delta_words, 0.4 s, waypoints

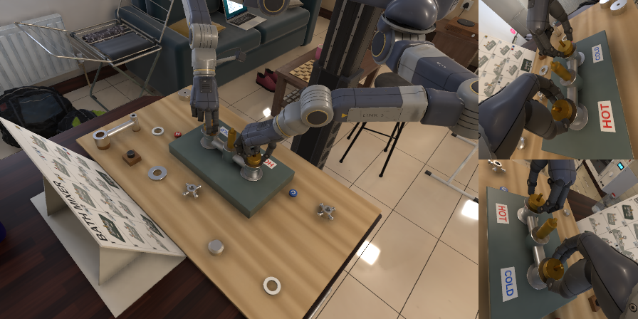R -41 584 685, 0 100 -1, 13 -1 -99, 35, tips 15 22 124, 24 72 125, 6 72 125, -9 41 57, -21 41 52. L 85 584 568, -1 100 0, 95 1 -30, 35, tips 15 -22 124, 24 -72 125, 6 -73 125, -10 -41 57, -21 -41 51. Base. Camera 713, 5 73 68, 100 -7 0

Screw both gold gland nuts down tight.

R down 1 near 1 cw 31 close 15t501511498i499494499m500496498r499502499l500500499 L down 1 away 1 cw 32 close 15t501494499i499503499m500504499r499499499l500499500 B500500500
